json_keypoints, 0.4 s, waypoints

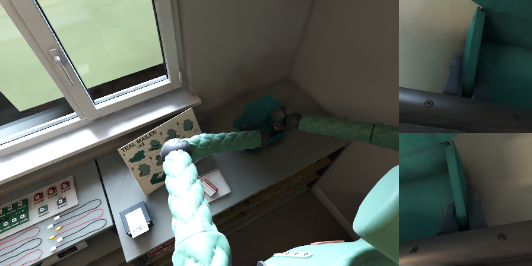R 868 -368 26, 56 12 -82, 22 -98 0, 10. L 821 -158 25, 57 13 -81, 21 -98 0, 9. Base. Camera 112 257 1180, 58 -13 -80, -26 -96 -4
{"right": {"points": [801.5, -382.7, 124.5, 865.1, -353.3, 26.0, 871.6, -382.1, 26.0]}, "left": {"points": [752.5, -173.0, 122.6, 824.4, -171.9, 25.4, 818.2, -143.4, 25.5]}, "base": [0.0, 0.0, 0.000]}

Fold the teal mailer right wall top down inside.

{"right": {"points": [797.8, -379.1, 112.1, 864.2, -348.5, 14.7, 873.0, -389.0, 16.8]}, "left": {"points": [755.7, -175.8, 113.7, 828.0, -177.1, 15.7, 819.3, -136.0, 17.7]}}
